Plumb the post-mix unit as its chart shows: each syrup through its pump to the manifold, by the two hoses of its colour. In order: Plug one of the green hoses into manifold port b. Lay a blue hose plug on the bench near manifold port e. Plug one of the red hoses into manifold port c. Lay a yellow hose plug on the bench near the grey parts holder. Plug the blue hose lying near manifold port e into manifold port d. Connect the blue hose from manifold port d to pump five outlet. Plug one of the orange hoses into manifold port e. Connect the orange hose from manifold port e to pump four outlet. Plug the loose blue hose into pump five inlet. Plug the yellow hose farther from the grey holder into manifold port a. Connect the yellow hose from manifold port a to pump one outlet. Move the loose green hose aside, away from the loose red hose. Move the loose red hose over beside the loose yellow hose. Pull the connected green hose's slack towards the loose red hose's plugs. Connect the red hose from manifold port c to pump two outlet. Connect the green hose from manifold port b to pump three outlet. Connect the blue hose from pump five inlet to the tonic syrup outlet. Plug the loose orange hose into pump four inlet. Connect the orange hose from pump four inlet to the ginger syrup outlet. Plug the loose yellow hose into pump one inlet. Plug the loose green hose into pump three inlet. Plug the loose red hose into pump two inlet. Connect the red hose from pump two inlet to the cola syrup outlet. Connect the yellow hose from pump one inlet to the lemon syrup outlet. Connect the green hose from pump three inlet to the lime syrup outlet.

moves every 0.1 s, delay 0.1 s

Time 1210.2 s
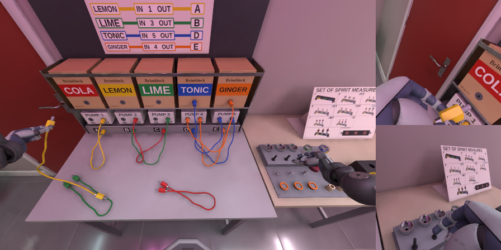C544 R603613321464577553583500556017t513519605i513560605m506536562r491534556e622594223 L377587336537534587593478469006t513475604i513449605m506462553r492464547e373590225 E500545

L483537524486497499500t502482494i503516494
L484536525486497498500t502484495i502515494
L485536526486497498500t502481494i503518493
L486535528487496498500t503478492i504521491
L487533530488496498500t504475490i505523489
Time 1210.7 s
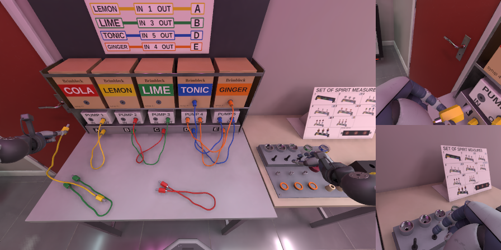C544 R603613321464577553583500556017t513519605i513560605m506536562r491534556e622594223 L368608350533554577593469481006t512474604i513449605m506462553r492464547e371578239 E500545

L489531533489495498500t504472487i505526486
L492529535490494498500t505469485i506528484
L494526536492495498500
L496522535493495498500
L497516531
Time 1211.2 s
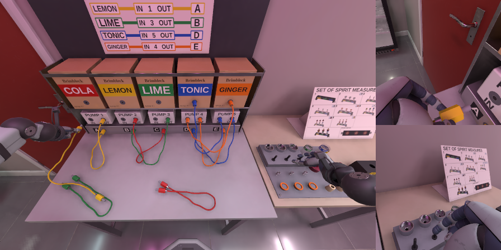C544 R603613320464577553583500556017t513519605i513560605m506536562r491534556e622594223 L363624367530566569593463495005t513474604i513449605m506462553r492464547e377566266 E500545

L499511526498498500500
L499507518499499500500
L500504512t504473488i505526487
L500501505t503481493i504519492m500500499r500499499
Lt502487496i502513495
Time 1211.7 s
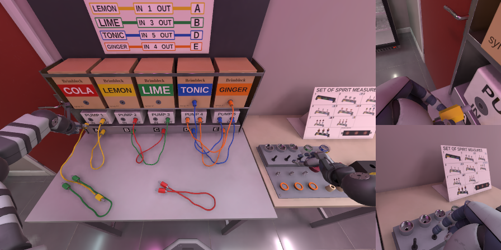C544 R603613320464577553583500556017t513519605i513560605m506536562r491534556e621594222 L362631380528569567593462500005t513474604i513449605m506462553r492464547e388567284 E500545

hold
hold
Lm500500501
hold
L501499500
hold
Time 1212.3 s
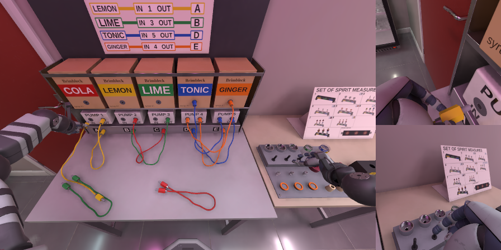C544 R603613320464577553583500556017t513519605i513560605m506536562r491534556e621594223 L362630380528569567593462500006t513475604i513449605m506462552r492463546e389567284 E500545

hold
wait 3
L501498500
L501498501499500500500
L502498503498500500500
L502498503497500500500
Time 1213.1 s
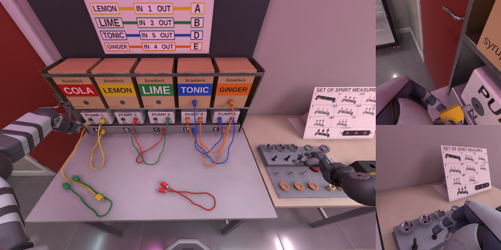C544 R603613320464577553583500556017t513519605i513560605m506536562r491534556e622594223 L362630381528569566593462500006t513475604i513449605m506462553r492463546e390567285 E500545

L502498503
L501498502499500500500
L501498502
L500499503
L501500503501500500500
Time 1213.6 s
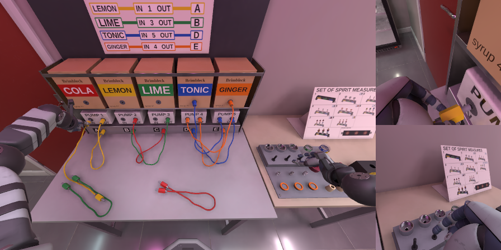C544 R603613320464577553583500556017t513519605i513560605m506536562r491534556e621594223 L363630383528571564593462501006t513475604i513449605m506462553r492463546e393567289 E500545

L501500503503499500500
L500500501505498500500
L500499501507498500500t503484495i503515495r500501501
L500499501505498500500t503481493i503518493
Lt503484495i502515495
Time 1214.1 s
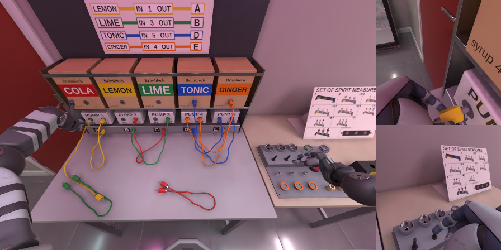C544 R603613320464577553583500556017t513519605i513560605m506536562r491534556e621594223 L363630385527567569593462501006t512475604i513449605m506462553r492463546e392568288 E500545

Lt504481493i503518492
Lt505478492i504521491
L502498500501500500500t506471487i506527485
L502498501503499500500t508460475i509537473
L503498502506498500500t509457471i510540469
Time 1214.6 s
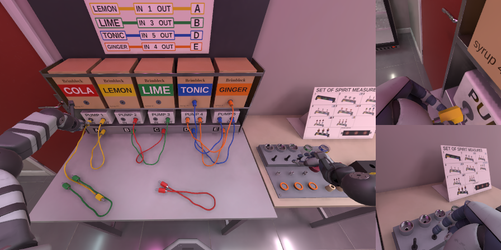C544 R603613320464577553583500556017t513519605i513560605m506536562r491534556e621594223 L363630385526566571593462501005t511474604i513449605m506462553r492464547e391568288 E500545

L504497502509497500500t510456470i511541468
L505497503510497500500t510458471i511542467
L504498504511496500500t510460473i512544466
L505497505512496500500t509461472i511545467
L506496507509497500500e497508499
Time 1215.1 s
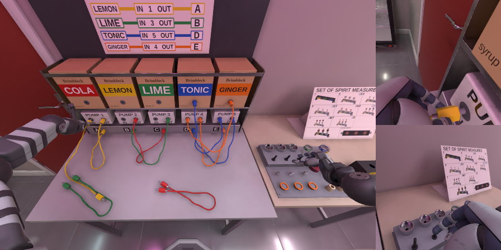C544 R603613320464577553583500556017t513519605i513560605m506536562r491534556e622594223 L364630386521555580593462501002t510468602i513445605m506462553r492464547e387570284 E500545

L506495510
L506495511
L506495509
L507494511
L507495512
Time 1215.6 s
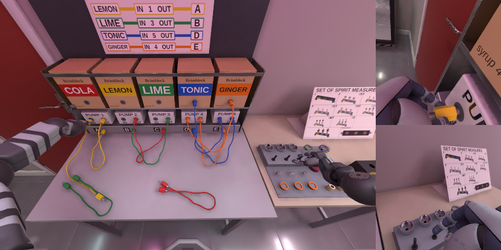C544 R603613321464577553583500556017t513519605i513560605m506536562r491534556e622594224 L365629388518550584593462502001t508465601i512442605m506462553r492464547e387572284 E500545

L507494513
L508494514
L508493515t512466475i512550466
L508493515
L508493515
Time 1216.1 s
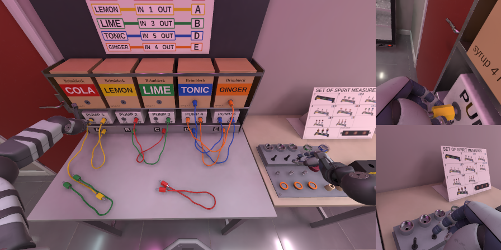C544 R603612321464577553583500556017t513519605i513560605m506536562r491534556e622594225 L365629389518551584593462503000t507464600i512440605m506462553r492464547e389572287 E500545

L508494515
hold
L508494514
hold
hold
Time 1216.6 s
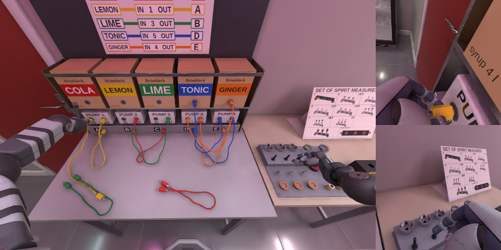C544 R603612321464576553583499556017t513519605i513560605m506536562r491534556e622594225 L366628390518551584593463503000t506462600i512439605m506462553r492464547e390572288 E500545

hold
L508494510
L508494511
L509494512
L510494512
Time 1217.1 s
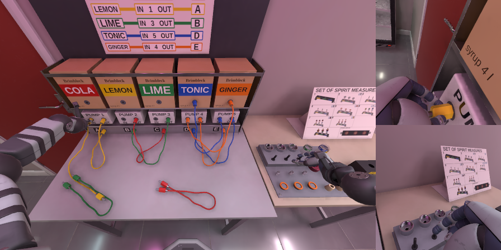C544 R603612321464577553583500556017t513519605i513560605m506536562r491534556e622594224 L366628391518551584593462503000t506462600i512438605m506462553r492464547e390572288 E500545

L510493513
hold
hold
L504497507t512473481i511549472
L499500502t508489494i506535487m500501504r500501503
L496502499t506510503i502512498m500501507r500501504
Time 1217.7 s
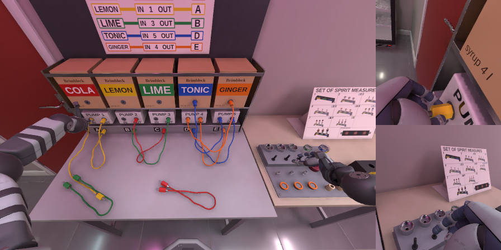C544 R603612321464577553583500556017t513519605i513560605m506536562r491534556e622594224 L366628391518551584593462503000t506462600i512438605m506462553r492464547e390572287 E500545

L496503498t506517504i501501500m500499507r500503506
L498502498t506516503i500498500m500499504r500502507
L500500497t503512502i500497500m500500502r500500507
L500495491499501500500t501504500r500499506
L499491484496502500500m500500501
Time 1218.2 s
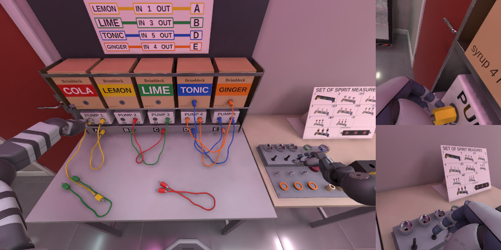C544 R603613320464577553583500556017t513519605i513560605m506536562r491534556e621594223 L364629389519549585593462501017t513482604i513441605m506463560r492467554e387572284 E500545

L498487476495503500500t499498500i500501500m500501502r500499502
L500483470495503500500r500500499
L501482461495501500500r500500498
L502482454496501500500r500500498
L502484449497500500500r500500498
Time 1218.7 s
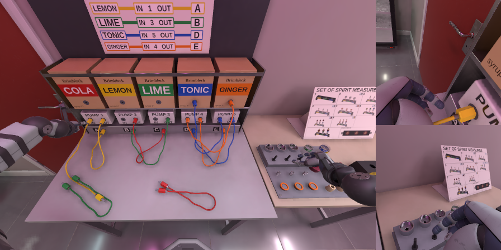C544 R603613320464577553583500556017t513519605i513560605m506536562r491534556e622594223 L364622375522556580593462501016t513481604i513440605m506464563r492466557e380567271 E500545

L503486448
L505487447499501500500
L508487447498503502500
L514489449497508505500
L520491455496512507500
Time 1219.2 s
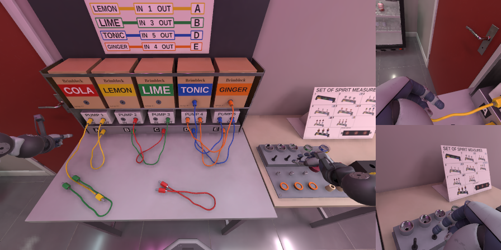C544 R603613320464577553583500556017t513519605i513560605m506536562r491534556e622594223 L366615347522559577593464501016t513481604i513440605m506464563r492466555e371574246 E500545

L524494464496515508500
L525497473496517509500e502512478
L526500480497517510500
L526501484498517510500
L525501486499517510500
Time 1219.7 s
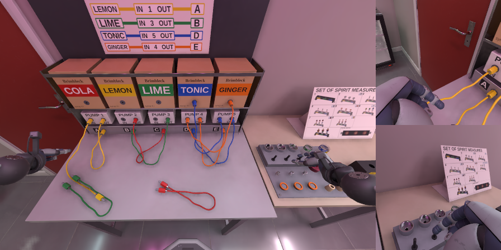C544 R603613321464577553583500556017t513519605i513560605m506536562r491534556e622594223 L379613329532568566595478477016t513481604i513440605m506464563r492466555e371583231 E500545

L525501487499517510500
L526501487500516510500
L525501487501516510500
L520501489501513508500
L514501492500509505500
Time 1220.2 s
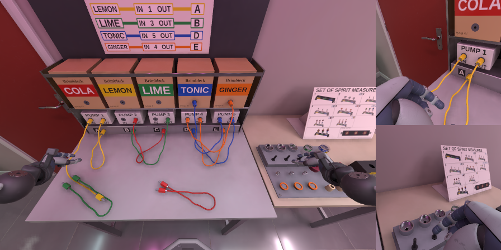C544 R603613321464577553583500556017t513519605i513560605m506536562r491534556e622594223 L391614323536575556587494451016t513481604i513440605m506464563r492466555e373589224 E500545

L507500496500504502500
hold
hold
hold
hold
B499504500
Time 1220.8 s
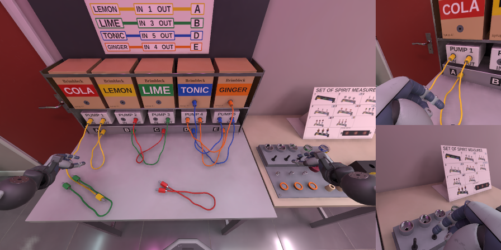C544 R603613321464577553583500556017t513519605i513560605m506536562r491534556e622594223 L396614320537577552581500442016t513481604i513440605m506464563r492466555e373590222 E500545

B498510500
B497518501
B496526501
B495534501
B494540501
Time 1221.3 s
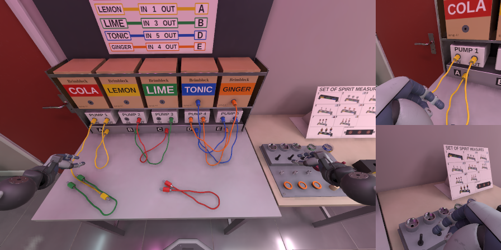C544 R602613321464576553583500556017t513519605i513560605m506536562r491534556e620594223 L396614320537577552581500442016t513481604i513440605m506464563r492466555e372590222 E500545

B492545502
B491551502
B491555502
B491559502
B490563502
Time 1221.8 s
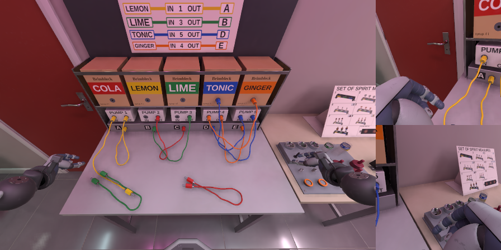C544 R603613321464577553583500556017t513519605i513560605m506536562r491534556e621594223 L396614320537577552581500442016t513481604i513440605m506464563r492466555e373590222 E500545

B489565502
B489567503
B489568503
B489567502
B489566502
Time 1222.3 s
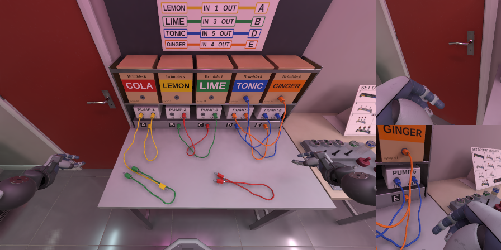C544 R603613321464577553583500556017t513519605i513560605m506536562r491534556e618594223 L396614320537577552581500442016t513481604i513440605m506464563r492466555e370590221 E500545

B490563502
B490561502
B491557502
B491552502
B492547502
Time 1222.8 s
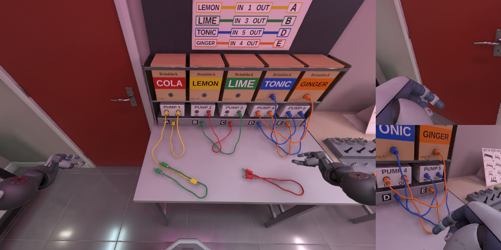C544 R603613321464577553583500556017t513519605i513560605m506536562r491534556e622594223 L397615320537577552581500442016t513481604i513440605m506464563r492466555e374590222 E500545

B493541502
B495535501
B496528501
B497521501
B497513500
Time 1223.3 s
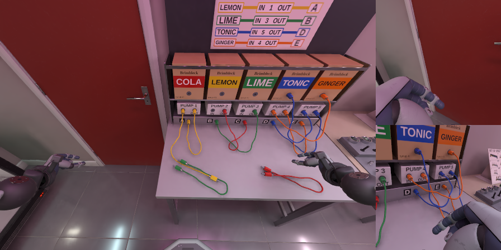C544 R603613321464577553583500556017t513519605i513560605m506536562r491534556e622594223 L397615320537577552581500442016t513481604i513440605m506464563r492466555e374590222 E500545

hold
hold
hold
hold
hold
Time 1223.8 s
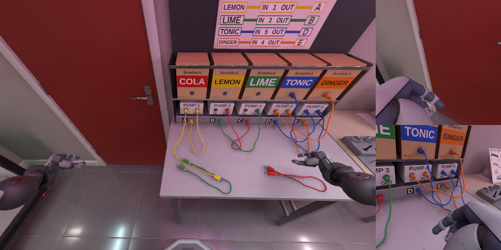C544 R603613321464577553583500556017t513519605i513560605m506536562r491534556e621594223 L396614320537577552581500442016t513481604i513440605m506464563r492466555e373590222 E500545

hold
hold
hold
hold
hold
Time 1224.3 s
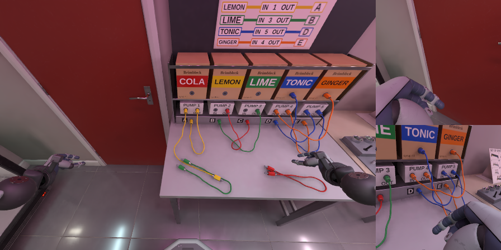C544 R603613321464577553583500556017t513519605i513560605m506536562r491534556e622594223 L396614320537577552581500442016t513481604i513440605m506464563r492466555e373590222 E500545

R499499501
R497497503
R495496506501499499500
R493496509501499498500
R490495512501499498500
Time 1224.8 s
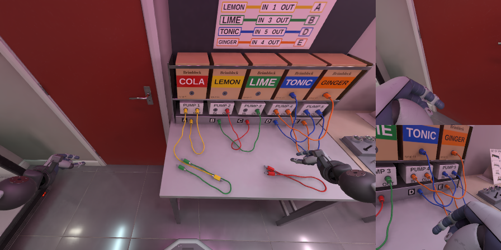C544 R602612322464577553582499557017t513519605i513560605m506536562r491534556e622592225 L396614320537577552581500442016t513481604i513440605m506464563r492466555e373590222 E500545

R487495515501498498500e505475517
R483495518501497498500
R478497519501497498500
R473499520502497498500
R468501521502496499500
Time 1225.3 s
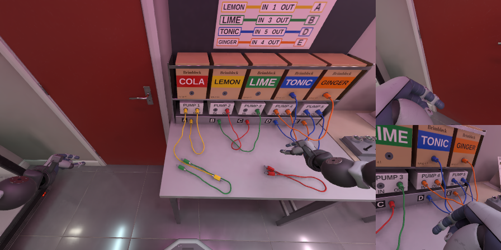C544 R594610331465577553580495560017t513519605i513560605m506536562r491534556e625579236 L396614320537577552581500442016t513481604i513440605m506464563r492466555e373590222 E500545

R464504521501495500500
R459508519501494501500
R454511517501494501500e485477545
R450515514501493502500e481481547
R446519510500493504500
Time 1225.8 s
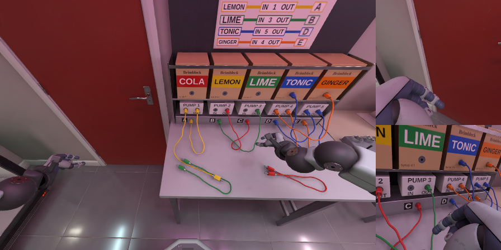C544 R573614343460576551574493567017t513519605i513560605m506536562r491534556e621564257 L396614320537577552581500442016t513481604i513440605m506464563r492466555e373590222 E500545

R445521505499493505500
R445524500498493505500e469491545
R445526496498492506500e466495543
R446527491498493507500e464498539
R448527486497493507500e463503536
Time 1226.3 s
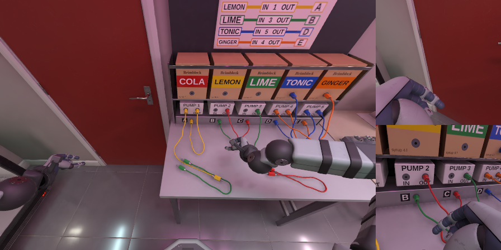C544 R543626345448573543564501576017t513519605i513560605m506536562r491534556e606557282 L396615320537577552581500442016t513481604i513440605m506464563r492466555e374590221 E500545

R451525483497494507500e462505532
R455524480496494507500e463507528
R458522478496494507500e465507523
R464520478496495507500e468508519
R469518479496496506500e471509515
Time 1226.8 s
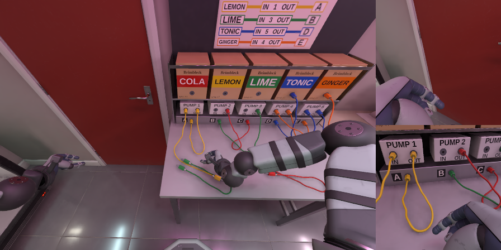C544 R516640336434568532554514583017t513519605i513560605m506536562r491534556e586560299 L397615320537577552581500442016t513481604i513440605m506464563r492466555e374590221 E500545

R475514481497497505500e475509512
R480511484497498504500e480507508
R485508487498498503500e485505505
R491504491499498502500e490503504
R497502495
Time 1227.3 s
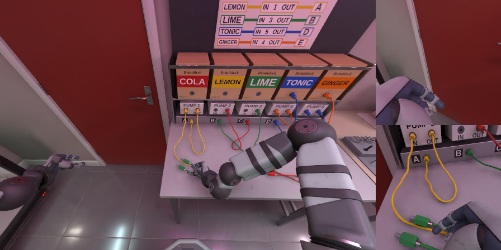C544 R502648327427564524548523584017t513519605i513560605m506536562r491534556e573564305 L397615320537577552581500442016t513481604i513440605m506464563r492466555e374590221 E500545

R500500497
hold
hold
hold
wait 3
R502499500
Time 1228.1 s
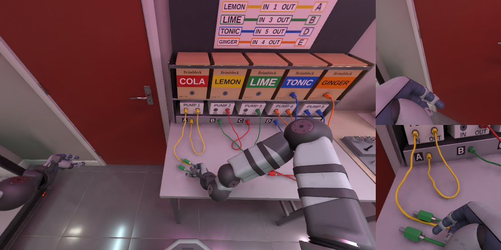C544 R501648326426563523547524585017t513519605i513560605m506536562r491534556e572564306 L397614320537577552581500442016t513481604i513440605m506464563r492466555e374590222 E500545

hold
hold
hold
R497500502505500498500
R493501505511500497500
R490502508515499496500
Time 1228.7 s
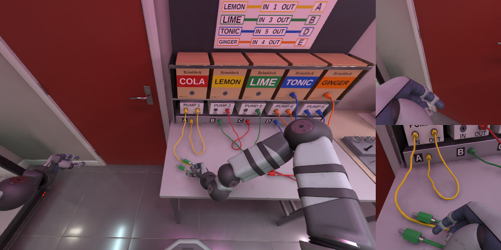C544 R501648327426563524547523585017t513519605i513560605m506536562r491534556e571565306 L397614320537577552581500442016t513481604i513440605m506464563r492466555e374590222 E500545

R488503510517499494500
R488503510518499494500
R489504509518499494500
R491509508515499495500
R494514505510500497500
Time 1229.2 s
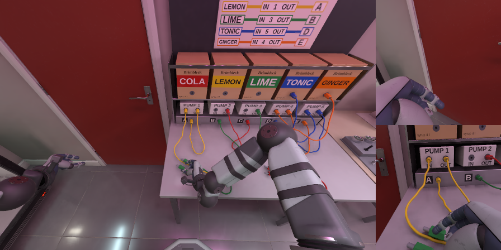C544 R494650333433561543546489588017t513519605i513560605m506536562r491534556e556572309 L397614320537577552581500442016t513481604i513440605m506464563r492466555e374590222 E500545

R498514502505500499500
R501514500
R502511499
R501507499
R501503499
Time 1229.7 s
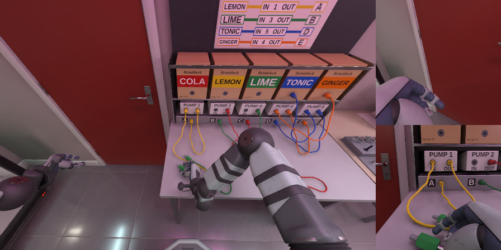C544 R493657335434558548545480587017t513519605i513560605m506536562r491534556e546576309 L397614320537577552581500442016t513481604i513440605m506464563r492466555e374590222 E500545

R501502499500500500500
hold
Rt497498500
Rt496498500
R501501499
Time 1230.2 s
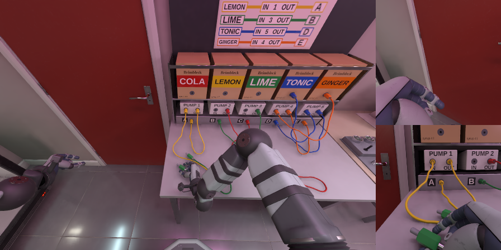C544 R493658335434558548546480587015t515520604i513560605m506536562r491534556e545577309 L397614320537577552581500442016t513481604i513440605m506464563r492466555e374590222 E500545

R503501498t495498500
R504501498
R504501497t494497500
R504501497
Rt493497500
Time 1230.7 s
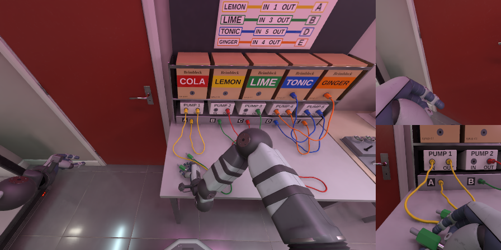C544 R493658335434558548546480587016t515520604i513560605m506536562r491534556e545577309 L397614320537577552581500442016t513481604i513440605m506464563r492466555e374590222 E500545

hold
hold
R503501498t492497500
R504501497
R505502497t492496500
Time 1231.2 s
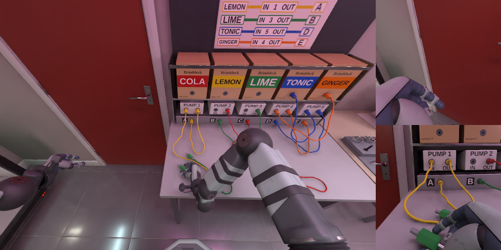C544 R494658334434558548546480587016t514520604i513560605m506536562r491534556e545576309 L397614320537577552581500442016t513481604i513440605m506464563r492466555e374590222 E500545

R505502497
Rt491496500
hold
hold
Rt497502500i500496500
Rt498504500i500495500
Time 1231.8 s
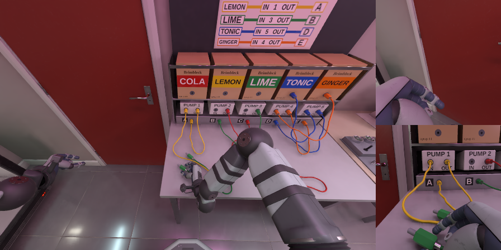C544 R495658334434557549546480586016t514519605i513560605m506536562r491534556e545576309 L397614320537577552581500442016t513481604i513440605m506464563r492466555e374590222 E500545

Rt498505500i500495500
Rt498505500i500495500
Rt497504500i500495500
Rt498505498i501493498
Rt499519494i503480493m500500498r500500498
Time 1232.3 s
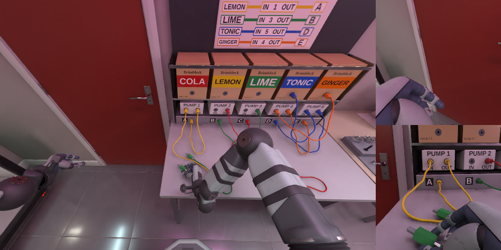C544 R495658334434558548546480587009t515524605i512554606m506536562r491534556e545576309 L397614320537577552581500442016t513481604i513440605m506464563r492466555e374590222 E500545

Rt501530487i506470486m500500497
R501497499t502533485i507468483r500500497
R501492499m500500497
R500485499t502530486i506471485r500500498
R500481499t500523491i504478490m500500497r500500498
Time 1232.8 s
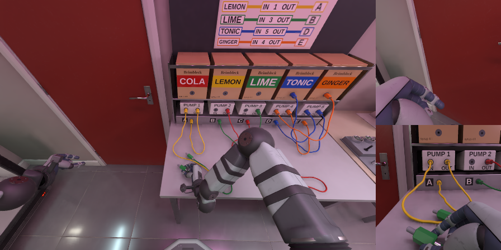C544 R495657334434558548546480587005t515526605i513551605m506536559r491534553e546575309 L397614320537577552581500442016t513481604i513440605m506464563r492466555e374590222 E500545

R501481500500500501500t499514495i502485495r500500498
R500486500t499512496i502487496m500500497r500500498
R500491499t499511497i502488496r500500498
Rt500509498i502489497m500500498r500501498
Rm500501498r500501498
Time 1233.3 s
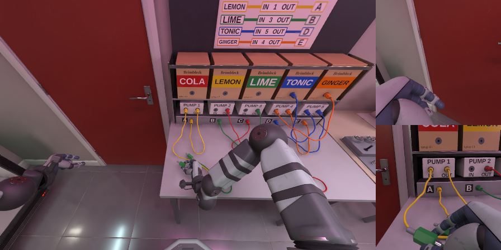C544 R494649334434558548546480587006t514526604i513552606m506537555r492534550e553572309 L397614320537577552581500442016t513481604i513440605m506464563r492466555e374590222 E500545

Rr500501498
Ri501490497
R502495499498500501500t500508498i501492498r500501499
R505488500493500503500t500507498i501493498m500500501r500501501
R507481500487500505500m500500502r500500502e528479496
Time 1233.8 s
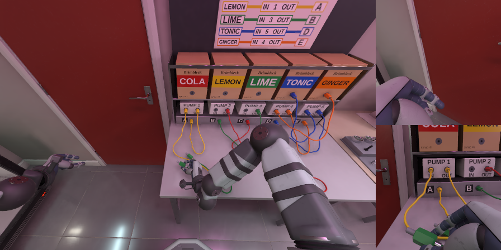C544 R495648334434558547546481587007t514525605i513552606m506538553r491535547e554571309 L397614320537577552581500442016t513481604i513440605m506464563r492466555e374590222 E500545

R509476499483499506500t500506498i501493498m500500503
R510473499481499507500r500499502
R509472499480499507500t500508498i501492497e540474485
R509472499480498506500t501511497i502489496r500500499
R509472499480498506500t501513497i502487496m500500498
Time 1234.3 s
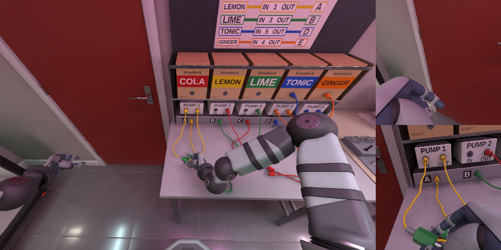C544 R498636334426561528545514588007t514525605i513552606m506537556r491535550e573558304 L397614320537577552581500442016t513481604i513440605m506464563r492466555e374590222 E500545

R510470499481498507500t502517495i503484495
R512467499481498509500t502518494i503482493r500501499
R515462498483499510500t502519493i504480492m500500499r500501499
R518458498486500510500t501512496i502486495m500500498r500501498
R519456497491501511500t501513496i499485494
